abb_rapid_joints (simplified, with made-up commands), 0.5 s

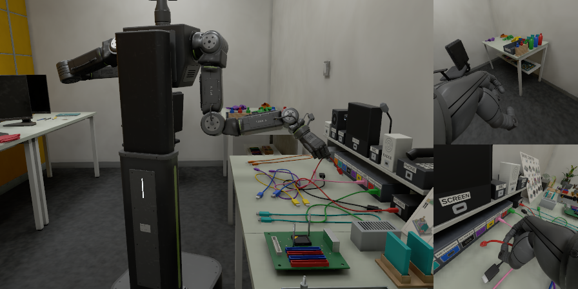R joints -13 -2 78 105 -15 -62 85, 54 -654 82, 31 -43 -85, -82 -58 0, 0, tips 15 33 90, 16 44 92, 6 38 53, -9 36 47, -18 35 43. L joints -29 70 21 127 71 -47 43, 423 301 262, 4 -50 -87, -100 -9 0, 20, tips 14 -17 91, 14 -62 91, 5 -36 62, -8 -34 55, -18 -33 50. Torso joints 821. Base. Camera -1170 -661 404, 92 33 -22, 33 -94 -1
T_ROB_R: MoveAbsJ [-13.4,-1.6,78.0,105.2,-14.8,-61.7,85.1], v10, fine, tool0;
T_ROB_R: g_MoveTo 0.0;
T_ROB_R: Set_thumb [14.6,33.1,90.1];
T_ROB_R: Set_index [15.7,44.4,91.9];
T_ROB_R: Set_middle [5.5,37.8,52.7];
T_ROB_R: Set_ring [-8.6,36.3,46.7];
T_ROB_R: Set_little [-18.3,34.8,43.0];
T_ROB_L: MoveAbsJ [-29.3,70.3,21.0,126.9,71.1,-46.6,43.2], v10, fine, tool0;
T_ROB_L: g_MoveTo 19.8;
T_ROB_L: Set_thumb [13.8,-16.6,90.6];
T_ROB_L: Set_index [13.6,-61.7,91.4];
T_ROB_L: Set_middle [5.3,-36.3,62.0];
T_ROB_L: Set_ring [-8.3,-34.1,55.4];
T_ROB_L: Set_little [-17.9,-32.6,50.1];
Set_torso [820.5];
Set_base [0.0,0.0,0.0];

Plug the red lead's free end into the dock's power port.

T_ROB_R: g_MoveTo 0.6;
T_ROB_R: Set_thumb [17.3,51.5,78.2];
T_ROB_R: Set_index [19.9,26.6,78.9];
T_ROB_R: Set_middle [5.5,37.0,53.4];
T_ROB_R: Set_ring [-8.7,36.6,46.4];
T_ROB_R: Set_little [-17.8,34.1,43.1];
